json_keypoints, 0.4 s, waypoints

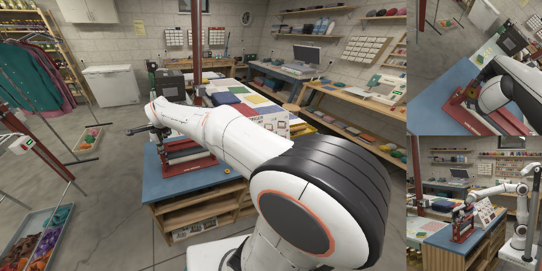R 556 279 203, -1 0 -100, 95 32 -1, 17, tips 21 39 176, 22 92 177, 10 63 90, -14 60 80, -31 59 73. Base. Camera 26 144 676, 78 -13 -62, -16 -99 0
{"arm": {"points": [557.0, 279.2, 323.0, 538.8, 273.1, 203.1, 573.7, 285.0, 202.9], "thumb": [21.1, 39.2, 176.1], "index": [22.0, 91.7, 177.4], "middle": [9.5, 62.9, 89.7], "ring": [-14.1, 60.2, 80.3], "little": [-30.9, 58.8, 73.3]}, "base": [0.0, 0.0, 0.000]}

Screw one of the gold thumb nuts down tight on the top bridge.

{"arm": {"points": [540.9, 262.0, 323.4, 522.6, 255.8, 203.5, 557.8, 267.8, 203.3], "thumb": [21.3, 39.7, 176.1], "index": [21.5, 93.9, 177.5], "middle": [9.3, 61.9, 99.4], "ring": [-14.0, 57.3, 90.6], "little": [-30.5, 56.2, 82.6]}, "base": [0.0, 0.2, 0.000]}
